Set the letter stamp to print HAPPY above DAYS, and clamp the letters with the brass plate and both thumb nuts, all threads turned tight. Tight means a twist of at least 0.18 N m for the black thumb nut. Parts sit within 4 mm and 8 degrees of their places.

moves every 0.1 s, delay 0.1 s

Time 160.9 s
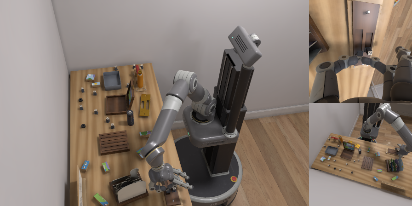C545 R522845447526596493595475518008t500482659i530605671m500513660r470610669e543755540

R500504500
R500503500
R500502499
R500501498
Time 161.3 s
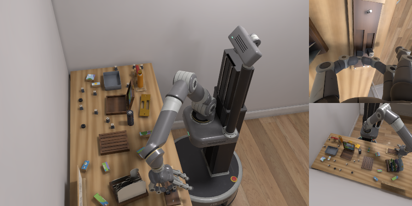C545 R522847447527596493595475518008t500482659i530605671m500513660r470610669e542756539

hold
R500501499500500501500
R500502500499500503500t500503498m500496498
R502502501499500505500
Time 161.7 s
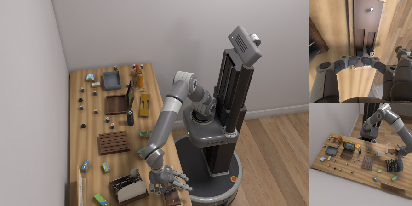C545 R522848447525596493596476518008t500482659i530605671m500512660r470610669e542756539

R503501501499500506500
R503501500499500506500
R502501500499500504500
hold
